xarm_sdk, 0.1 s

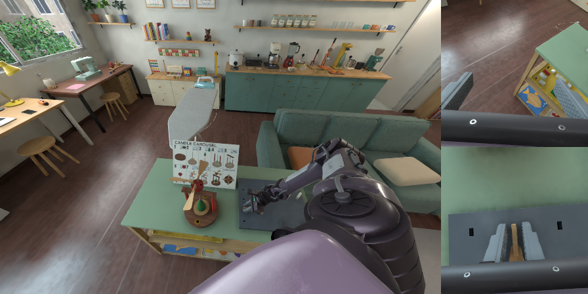R 358 -371 40, 31 39 -87, 78 -62 0, 20. L 240 397 347, 83 -2 -56, 7 -99 13, 110. Base. Head -34 43. Camera 136 -31 873, 60 -42 -69, -56 -83 1
right.set_servo_cartesian([358.4, -370.8, 40.4, -180.0, -30.0, 51.6])
right.set_gripper_position(157)
left.set_servo_cartesian([239.7, 397.0, 346.8, 166.7, -55.1, 14.9])
left.set_gripper_position(850)
base.move(0.0, 0.0, 0.0)
head.move(-34.2, 43.1)

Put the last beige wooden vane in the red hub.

right.set_servo_cartesian([358.4, -370.6, 40.5, -180.1, -30.0, 51.7])
right.set_gripper_position(2)
left.set_servo_cartesian([240.0, 397.1, 347.0, 166.7, -55.1, 14.9])
base.move(0.0, 0.1, 0.0)
head.move(-34.0, 43.1)
